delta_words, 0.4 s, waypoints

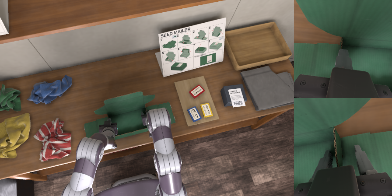R 0 1365 441, -16 79 59, 97 0 26, 54. L -220 1309 373, -12 72 68, 99 1 16, 0. Base. Camera 1390, 0 93 37, 100 0 0

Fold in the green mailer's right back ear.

R down 6 near 3 tipaway 1 close 54 L down 2 ccw 1 B500500500
